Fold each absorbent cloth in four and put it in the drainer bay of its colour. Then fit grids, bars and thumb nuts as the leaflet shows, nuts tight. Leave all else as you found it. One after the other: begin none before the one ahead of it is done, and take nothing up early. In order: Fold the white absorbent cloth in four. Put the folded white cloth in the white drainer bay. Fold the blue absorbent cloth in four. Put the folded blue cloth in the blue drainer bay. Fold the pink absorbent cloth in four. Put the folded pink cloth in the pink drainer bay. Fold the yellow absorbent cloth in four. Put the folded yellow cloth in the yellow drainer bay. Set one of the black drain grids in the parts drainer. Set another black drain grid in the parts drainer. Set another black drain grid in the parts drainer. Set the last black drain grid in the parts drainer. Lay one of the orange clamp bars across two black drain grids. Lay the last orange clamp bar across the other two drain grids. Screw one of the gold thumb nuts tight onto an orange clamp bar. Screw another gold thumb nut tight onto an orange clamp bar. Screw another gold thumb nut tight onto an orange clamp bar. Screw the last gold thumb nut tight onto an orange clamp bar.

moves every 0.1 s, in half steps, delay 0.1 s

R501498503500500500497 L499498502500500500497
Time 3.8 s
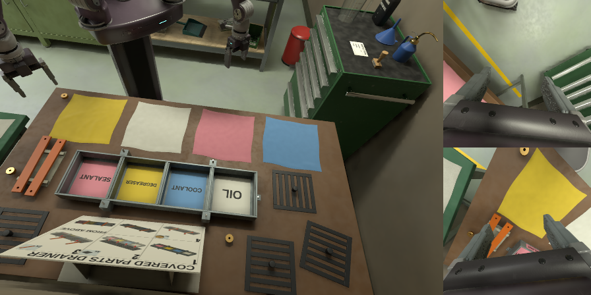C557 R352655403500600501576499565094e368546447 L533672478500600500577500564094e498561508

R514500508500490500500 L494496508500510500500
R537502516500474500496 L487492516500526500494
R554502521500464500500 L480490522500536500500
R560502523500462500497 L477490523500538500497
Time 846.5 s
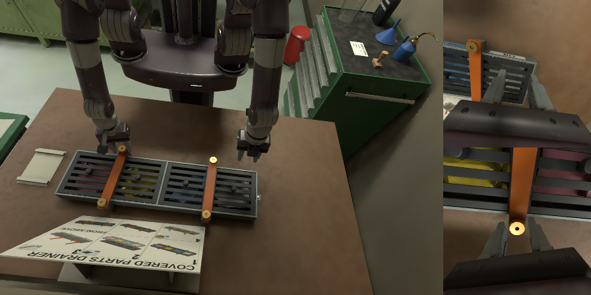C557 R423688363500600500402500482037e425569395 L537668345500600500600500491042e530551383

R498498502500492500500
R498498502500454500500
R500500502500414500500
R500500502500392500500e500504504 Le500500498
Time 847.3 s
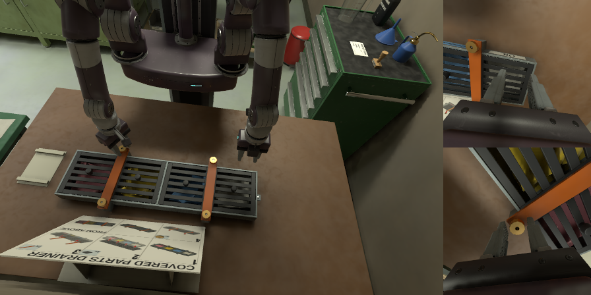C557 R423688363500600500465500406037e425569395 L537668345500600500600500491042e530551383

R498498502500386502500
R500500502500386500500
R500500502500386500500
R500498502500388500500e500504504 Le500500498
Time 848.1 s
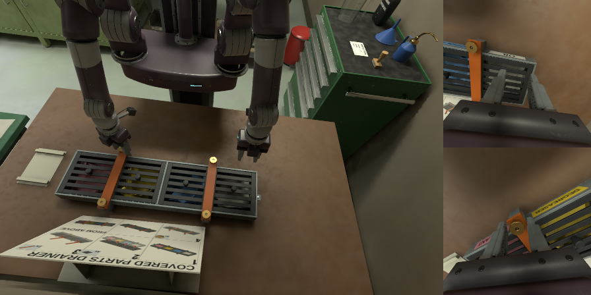C557 R423688363500600500596500473037e425569395 L537668345500600500600500491042e530551382

R500500502500386500500
R500498502500388502500
R500498502500386502500e502504504 Le500500498
R500498502500388502500
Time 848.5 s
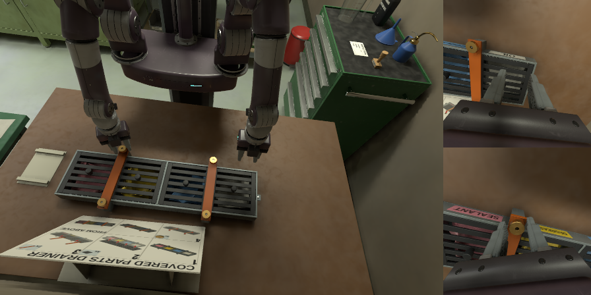C557 R423688363500600500586500551037e425569395 L537668345500600500600500491042e530551382

R500498502500386500500
R498498502500386500500
R498500502500386500500
R500500502500388502500
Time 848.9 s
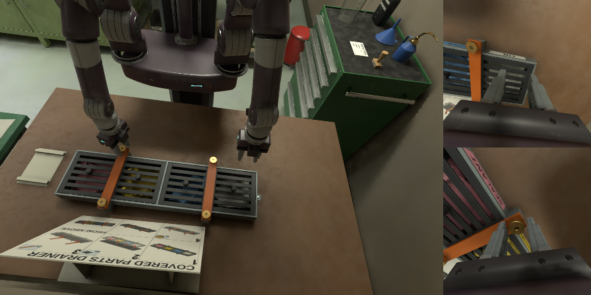C557 R423688363500600500520500598037e425569395 L537668345500600500600500491042e530551382

R500498502500386502500
R500498502500386500500e501502506 Le500500498
R500498502500388500500
R498498502500388500500
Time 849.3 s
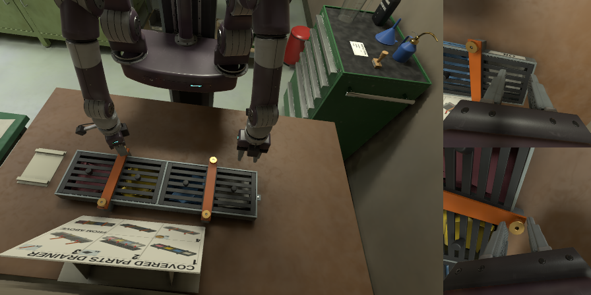C557 R423688363500600500442500582037e425569396 L537668345500600500600500491042e530551382

R498498502500394500500
R500500502500432500500
R500500500498472500500
hold
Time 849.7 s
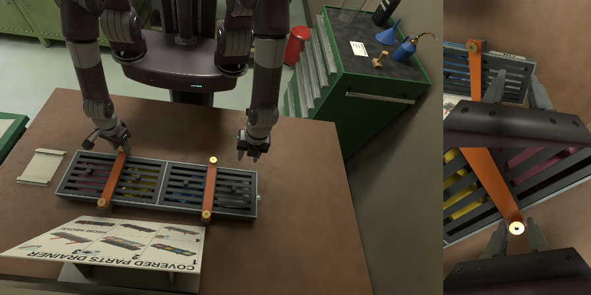C557 R423688363500600500406500534037e425569395 L537668345500600500600500491042e530551382

hold
R500498502500502500482
hold
R500498502
